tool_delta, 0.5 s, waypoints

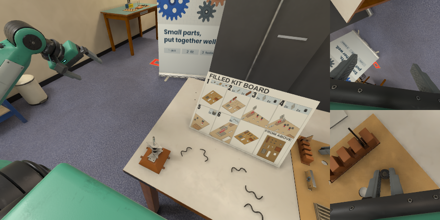R 725 586 339, -27 87 41, 84 0 55, 18. L -318 290 543, 33 76 56, -83 51 -21, 110. Base. Camera 1385, 0 70 72, 100 0 0

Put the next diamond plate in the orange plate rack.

R501500497500500500514 L500500500 B500500500
